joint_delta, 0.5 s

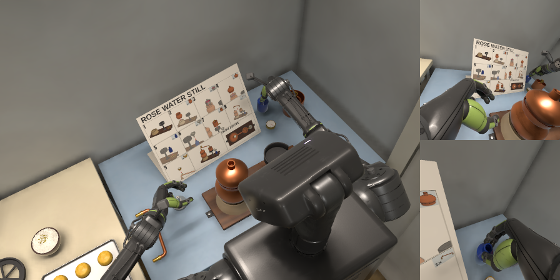R joints 43 20 -15 56 2 -61 65, 685 -362 120, 28 19 -94, 60 -80 2, 15, tips 15 30 124, 23 59 126, 6 59 125, -10 42 56, -22 42 51. L joints 40 61 -72 115 30 -15 97, 442 100 176, 1 -81 -58, -100 0 -1, 32, tips 15 -23 124, 23 -70 125, 6 -70 125, -10 -40 66, -21 -39 59. Torso joints 467. Base. Camera -159 243 1274, 54 -23 -81, -49 -87 -9

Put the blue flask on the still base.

R294606534841610402453486t501513496i499492497m499493497r500502499l501500500 L500499500499500501500500t500500500i500501500m500500501r500500500l500500500 B500500500
